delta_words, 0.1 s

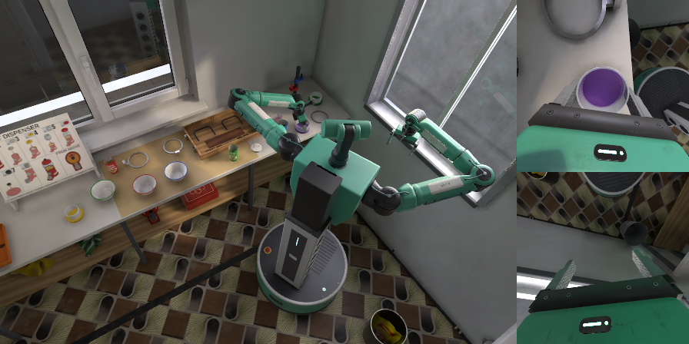R 768 1355 1184, 0 100 0, -81 0 59, 110. L 332 1581 1553, 30 95 7, 22 0 -98, 85. Base. Camera 1618, 3 80 60, 100 -3 0

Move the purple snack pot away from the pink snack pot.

R right 0 L down 1 tipaway 0 open 16 B500500500
